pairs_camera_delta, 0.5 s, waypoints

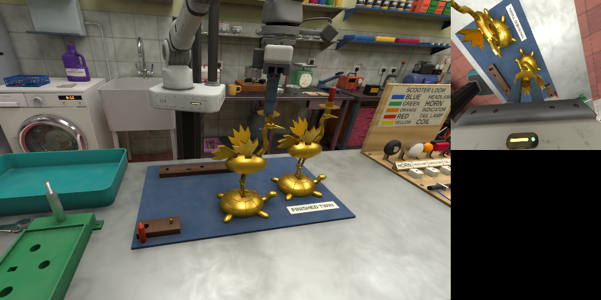R 95 -95 461, -5 89 45, -16 44 -88, 17. Camera 408, 5 -89 -45

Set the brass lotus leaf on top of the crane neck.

position x=+1 y=+6 z=+3 grip=-17
